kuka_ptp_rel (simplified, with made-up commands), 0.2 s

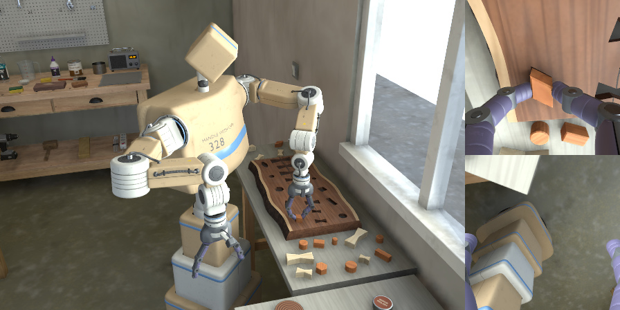R joints 114 67 -114 124 -84 6 -95, 301 -402 167, 0 0 -100, -50 -87 0, 126, tips 0 -74 146, 0 74 147. L joints 92 0 -113 86 -66 4 33, 361 65 62, -2 -3 -100, 80 60 -3, 13, tips 0 15 145, 0 -15 146. Torso joints 594. Base. Camera 840 -1201 996, -46 77 -45, 87 50 -4

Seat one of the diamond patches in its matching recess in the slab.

R: PTP_REL {A1 -0.03, A2 -0.11, A3 0.00, A4 -0.11, A5 0.02, A6 0.03, A7 0.00}
L: PTP_REL {A1 -1.40, A2 -0.17, A3 -0.79, A4 -0.88, A5 0.85, A6 -0.96, A7 -0.64}
L: GRIP(0.0)
